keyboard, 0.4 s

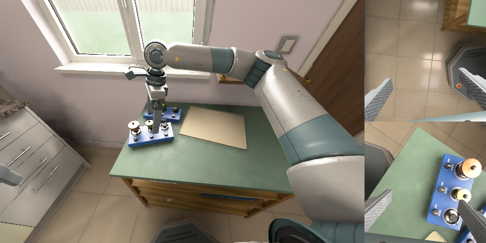R -128 357 388, -21 97 -8, -35 0 94, 128. L -504 328 113, 0 100 0, 99 0 17, 128. Base. Head -10 43. Camera 1353, 0 69 73, 100 0 0

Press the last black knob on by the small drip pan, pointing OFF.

esc
